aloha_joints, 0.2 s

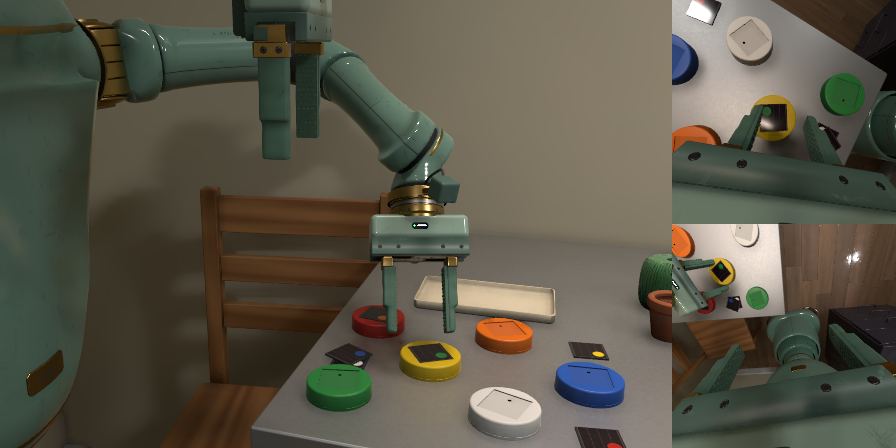R joints 130 14 -91 99 -98 111 -130, 412 -1 287, 0 0 -100, 0 -100 0, 110. L joints 109 47 -118 102 124 -49 152, 520 155 55, 7 -49 -87, -99 -15 0, 54. Torso joints 253. Camera 528 -531 357, -14 95 -27, 99 15 0
[1.899, 0.823, -2.054, 1.775, 2.163, -0.857, 2.659, 0.49, 2.260, 0.236, -1.589, 1.735, -1.712, 1.936, -2.272, 1.00, 0.253]

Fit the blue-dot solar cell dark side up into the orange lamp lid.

[1.870, 0.840, -2.006, 1.761, 2.269, -0.974, 2.490, 0.49, 2.260, 0.236, -1.589, 1.735, -1.713, 1.936, -2.272, 1.00, 0.253]
